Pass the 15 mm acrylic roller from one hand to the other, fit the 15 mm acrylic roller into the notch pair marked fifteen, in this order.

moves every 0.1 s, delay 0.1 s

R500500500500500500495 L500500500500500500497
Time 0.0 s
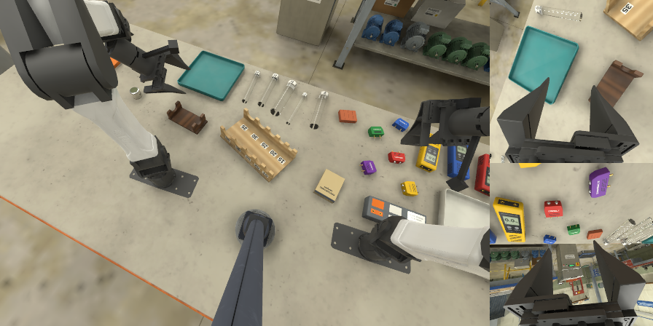C566 R613620322488584553401492490075 L452623374550582529486541410075

R493497501501503502500 L507498500502504503500
R483493503503507506486 L517495501505509507493
R469487505505512510500 L531493501508516512500
R456481505507517515490 L543492500510523516493
R446478505507520520500 L553493497512528518500
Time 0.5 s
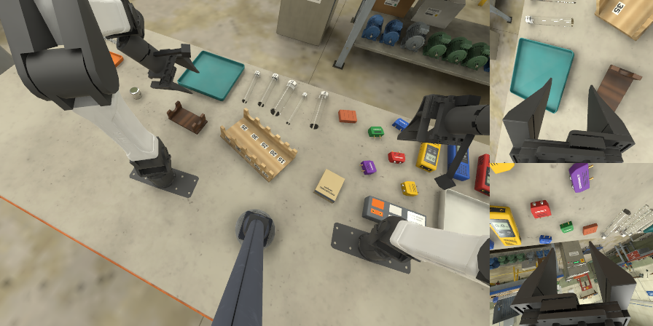C566 R603615324486580559402480504051 L464622373545586524464542417059

R441477506507522525495 L560495493513531520493
R441483508507521528500 L563495491514533520500
R442492509506520529500 L566494491516535519493
R447498507504517528500 L566497490516534518500
R453499506503514526500 L566500488516533517496
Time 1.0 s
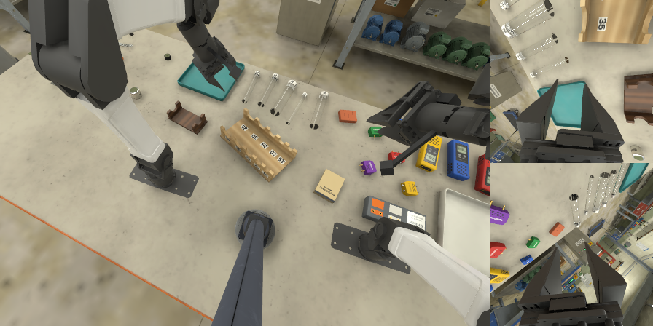C566 R575608327475565572428438531046 L496620369530592525417538459045

R462498504502511521500 L567503487518533517500
R470499503502508516500 L568506485519533516500
R481501503501505510500 L567511485520532513500
R492502502501503505500 L564517487520530510500
L556519489518527508500
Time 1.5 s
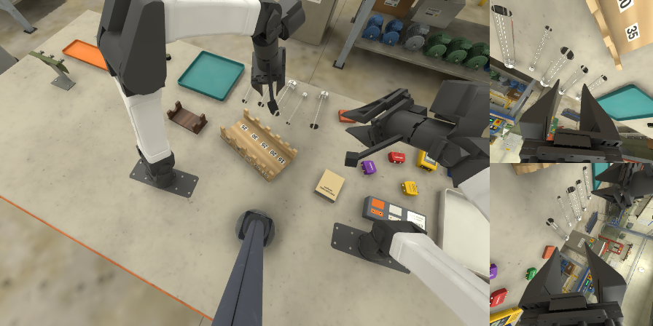C566 R562608328468557576449422537046 L525623363524589538403521512041

R500501500 L549517492517523506500
L540513494514518505500
L531511496511514503500
L522508498507509502500
hold
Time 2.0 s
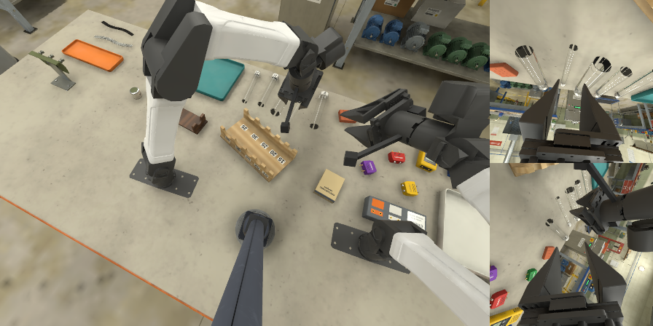C566 R562608328468556576449422537046 L544631359530582549411505546041

L506502502502502500500
hold
L505501501502501500500
hold
hold
L506502509502500499500
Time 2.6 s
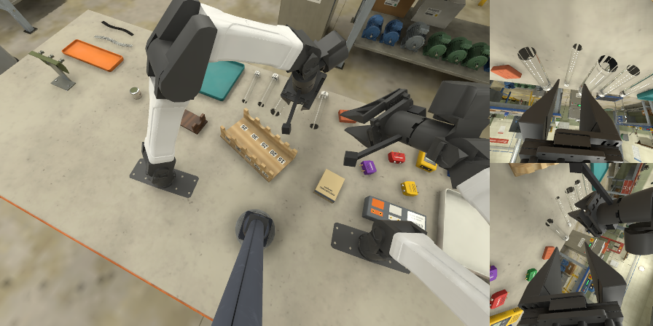C566 R562608328468556576449422537046 L544631360530581549412505546041

L512502521504500498497
L519502531505500497500
L522503540506499496497
L522507540506499496500
L520512536504500497500
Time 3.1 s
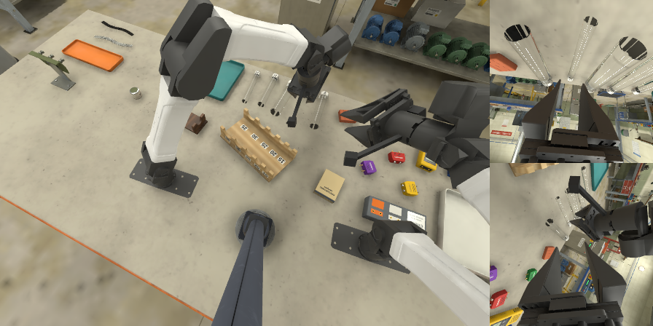C566 R562608328468556576449422537046 L551632371533577554412506546036

L517516528503500498500
L514519521501501498497
L510519514
L507518512
L505513509
